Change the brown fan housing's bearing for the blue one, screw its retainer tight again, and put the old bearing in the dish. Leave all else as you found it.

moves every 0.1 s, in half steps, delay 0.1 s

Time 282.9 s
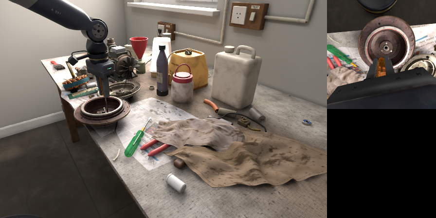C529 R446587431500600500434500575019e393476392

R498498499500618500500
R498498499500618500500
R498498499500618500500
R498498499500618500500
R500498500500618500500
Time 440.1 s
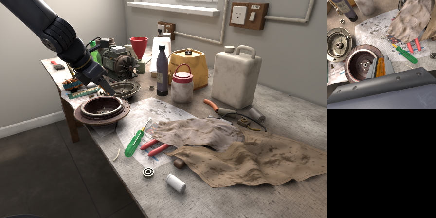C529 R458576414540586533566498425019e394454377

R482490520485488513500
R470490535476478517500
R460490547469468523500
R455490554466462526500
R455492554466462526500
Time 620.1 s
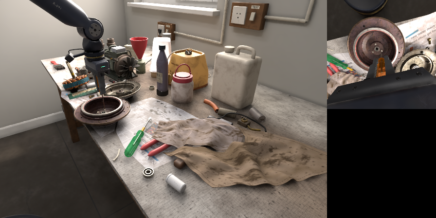C529 R441588440501600500455500589019e396468401

R494506499501620503500
R496506500501620503500
R496506500501620503500
R496506498501622503500
R496506498501620503500
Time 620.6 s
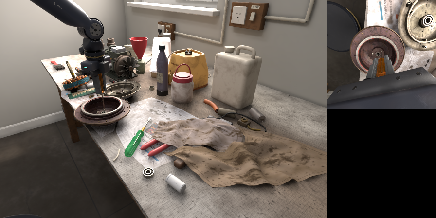C529 R441588440501600500552500585019e396469401

R496506498501622503500
R498506499501620503500
R498506499501620503500
R498506499502620501500
R498506499502612501500
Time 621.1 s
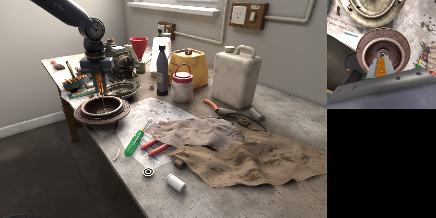C529 R441588440500600500598500479019e396469401

R498506499502572501500
hold
R498506499502506501500
hold
R498504499
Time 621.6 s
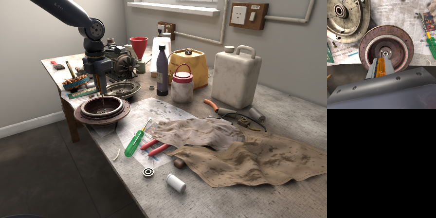C529 R441588440500600500581500441019e396469401

R498500499
R496494498500494500500
R496494498500452500500
R498496499500406500500
R498498499500388500500
R496498498500382500500
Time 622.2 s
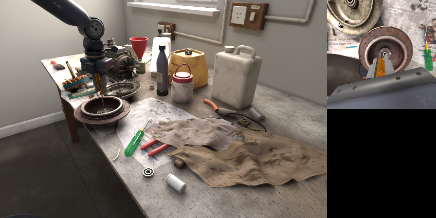C529 R441587440500600500599500484019e396468401

R497498496500380500500
R497498496502382501500
R497498496502382501500
R499498497500382500500
R500498496501382498500
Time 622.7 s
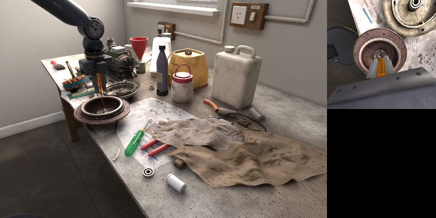C529 R441587440499600501557500582019e396468401

R500498496501382498500
R500498496500382500500
R499498497500382500500
R499500497500382500500
R500498496500382500500
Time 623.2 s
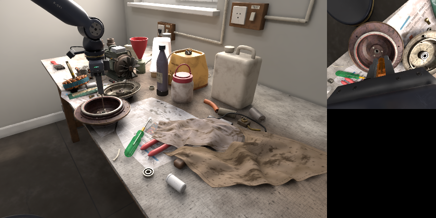C529 R441587440500600500451499587019e396468401

R502498496501382498500
R501498498501382498500
R501498498500382500500
R500498500500382500500
R500498500501382498500
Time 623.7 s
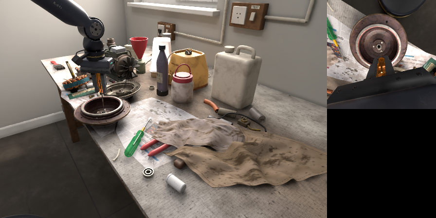C529 R441587439500600500400500505019e396468400

R500498500501382498500
R501498498500382500500
R501498498500382500500
R500498500501382498500
R497498501501382498500
